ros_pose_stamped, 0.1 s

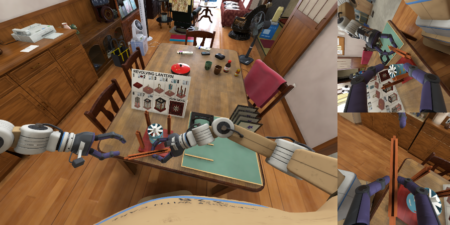R 321 17 945, 8 81 -58, 97 8 24, 11, tips 0 -15 145, 0 13 146. L 325 143 1035, 4 -79 -61, -37 56 -75, 44, tips 0 31 146, 0 -30 146. Base. Head -9 51. Camera 90 -11 1505, 62 -10 -78, -16 -99 0
right_pose: {position: {x: 0.3211, y: 0.0172, z: 0.9449}, orientation: {x: -0.561, y: -0.691, z: -0.379, w: 0.253}}
right_gripper: {position: 0.0110}
right_thumb: {thumb_x: 0.0000, thumb_y: -0.0149, thumb_z: 0.1446}
right_index: {index_x: 0.0000, index_y: 0.0127, index_z: 0.1455}
left_pose: {position: {x: 0.3246, y: 0.1433, z: 1.0350}, orientation: {x: 0.177, y: -0.879, z: 0.437, w: 0.064}}
left_gripper: {position: 0.0443}
left_thumb: {thumb_x: 0.0000, thumb_y: 0.0305, thumb_z: 0.1456}
left_index: {index_x: 0.0000, index_y: -0.0304, index_z: 0.1464}
base: {forward: 0.0000, left: 0.0000, turn_left: 0.000}
head: {pan: -0.158, tilt: 0.891}

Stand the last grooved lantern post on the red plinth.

right_pose: {position: {x: 0.3039, y: 0.0434, z: 0.9480}, orientation: {x: -0.489, y: -0.734, z: -0.371, w: 0.292}}
right_gripper: {position: 0.0001}
right_thumb: {thumb_x: 0.0000, thumb_y: 0.0123, thumb_z: 0.1296}
right_index: {index_x: 0.0000, index_y: -0.0264, index_z: 0.1195}
left_pose: {position: {x: 0.3006, y: 0.1583, z: 1.0211}, orientation: {x: 0.024, y: -0.878, z: 0.473, w: 0.073}}
left_gripper: {position: 0.0447}
left_thumb: {thumb_x: 0.0000, thumb_y: 0.0313, thumb_z: 0.1455}
left_index: {index_x: 0.0000, index_y: -0.0304, index_z: 0.1463}
head: {pan: -0.159, tilt: 0.892}
